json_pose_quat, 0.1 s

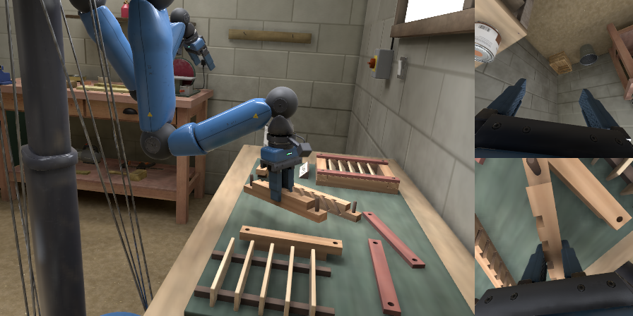R 291 -473 1036, 6 -7 -100, -100 1 -6, 28. L 591 312 1287, 62 12 -78, -4 99 12, 94. Base. Camera -356 -1059 1388, 62 73 -30, 77 -63 6
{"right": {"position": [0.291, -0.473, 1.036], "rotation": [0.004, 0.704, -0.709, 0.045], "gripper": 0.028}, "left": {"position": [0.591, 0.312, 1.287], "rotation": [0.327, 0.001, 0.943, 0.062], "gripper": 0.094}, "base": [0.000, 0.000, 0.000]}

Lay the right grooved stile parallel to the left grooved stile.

{"right": {"position": [0.289, -0.470, 1.013], "rotation": [0.002, 0.739, -0.673, 0.029], "gripper": 0.000}, "left": {"position": [0.591, 0.313, 1.287]}}
